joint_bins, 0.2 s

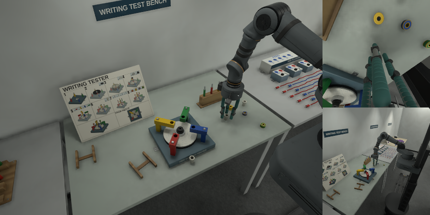R joints 38 -47 61 105 -4 16 13, 538 -43 37, 0 0 -100, -15 -99 0, 39. Torso joints 865. Base. Camera -19 559 786, 70 -28 -66, -43 -90 -7

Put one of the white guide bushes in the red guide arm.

128 128 128 128 128 128 128 32 128 128 128 128
